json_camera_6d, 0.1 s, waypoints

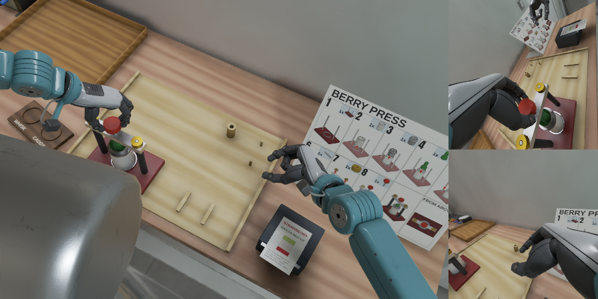R 99 36 843, -74 12 66, 31 -81 50, 15, tips 15 25 125, 15 68 126, 7 44 74. L -256 -58 905, -5 52 85, -91 33 -26, 33, tips 14 -23 124, 22 -71 126, 4 -71 125. Camera 960, 5 -51 -86
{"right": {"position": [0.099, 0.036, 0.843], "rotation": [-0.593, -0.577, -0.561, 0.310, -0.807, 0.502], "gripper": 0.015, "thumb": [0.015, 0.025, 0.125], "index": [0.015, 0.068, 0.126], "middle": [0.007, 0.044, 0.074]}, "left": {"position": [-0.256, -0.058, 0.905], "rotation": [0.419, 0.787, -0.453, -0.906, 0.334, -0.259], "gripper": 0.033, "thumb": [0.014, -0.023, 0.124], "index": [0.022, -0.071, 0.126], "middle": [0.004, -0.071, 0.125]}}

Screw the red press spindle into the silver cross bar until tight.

{"right": {"position": [0.099, 0.036, 0.843], "rotation": [-0.590, -0.583, -0.559, 0.321, -0.804, 0.500], "gripper": 0.016, "thumb": [0.015, 0.026, 0.125], "index": [0.015, 0.068, 0.126], "middle": [0.006, 0.044, 0.074]}, "left": {"position": [-0.256, -0.058, 0.905], "rotation": [0.025, 0.856, -0.516, -0.998, -0.007, -0.061], "gripper": 0.018, "thumb": [0.015, -0.035, 0.122], "index": [0.021, -0.062, 0.124], "middle": [0.004, -0.068, 0.124]}}
